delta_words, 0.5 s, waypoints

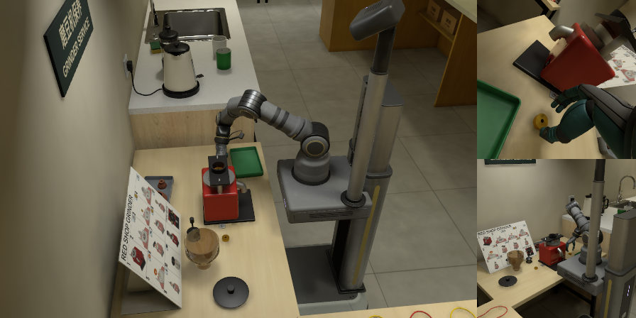R -84 1207 1446, 0 100 0, -22 0 -97, 37, tips 13 14 105, 20 64 105, 5 64 105. Base. Camera 1252, -1 62 78, 100 1 0

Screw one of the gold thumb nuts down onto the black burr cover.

R right 1 down 31 near 1 tipaway 0 close 16t500508500i500490500m500490500 B500500500
